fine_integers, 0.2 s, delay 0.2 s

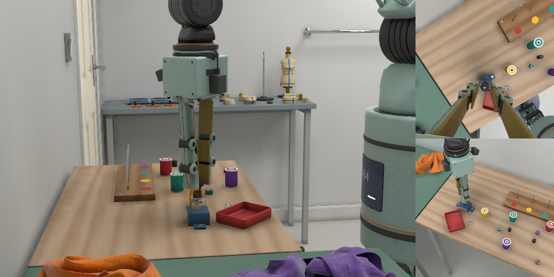R 574 164 101, 0 0 -100, -63 -78 0, 35. Camera 683 1279 389, -11 -98 -19, -99 12 -1
57414,16434,10068,29574,-10528,5,3522

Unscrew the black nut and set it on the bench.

57414,16454,10071,24721,-19348,-6,3526
